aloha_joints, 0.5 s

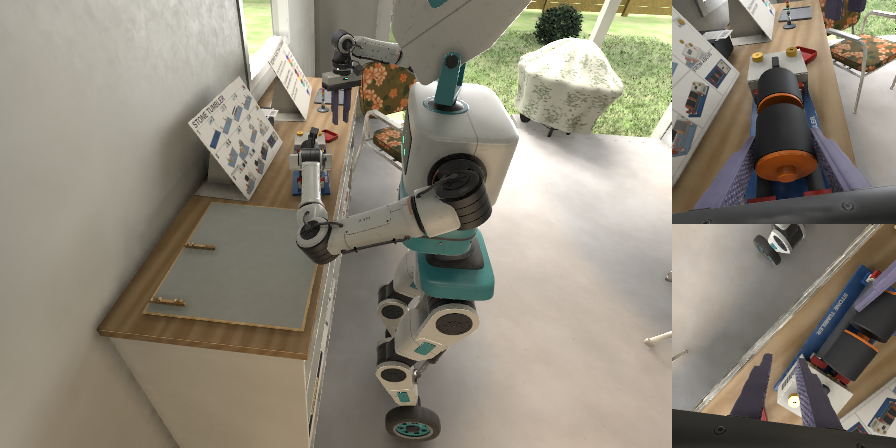R joints -26 93 44 115 -80 105 -97, 340 -430 177, 0 0 -100, 82 57 0, 32. L joints 61 2 -79 88 -120 43 1, 425 -270 76, 14 -81 -57, -99 -17 0, 69. Torso joints 372. Base. Camera 239 837 750, 6 -76 -64, -99 -10 2
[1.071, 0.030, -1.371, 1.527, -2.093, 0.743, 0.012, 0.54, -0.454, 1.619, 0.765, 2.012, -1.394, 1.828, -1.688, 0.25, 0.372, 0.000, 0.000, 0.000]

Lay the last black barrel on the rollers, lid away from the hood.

[1.071, 0.030, -1.371, 1.527, -2.093, 0.742, 0.012, 0.65, -0.454, 1.619, 0.765, 2.012, -1.394, 1.828, -1.688, 0.25, 0.372, 0.000, 0.000, 0.000]
